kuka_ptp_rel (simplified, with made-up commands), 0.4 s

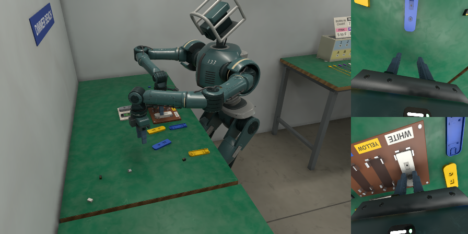R joints 94 31 -100 120 -92 82 -75, 352 -78 841, 1 -1 -100, 27 96 0, 16. L joints 93 28 -92 69 -87 91 -140, 573 173 892, 0 0 -100, 1 100 0, 43. Torso joints 304. Base. Camera 906 1101 1560, -41 -76 -50, -87 49 -2

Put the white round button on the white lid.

R: PTP_REL {A1 0.30, A2 0.03, A3 0.28, A4 0.04, A5 0.44, A6 0.28, A7 -0.03}
R: GRIP(7.4)
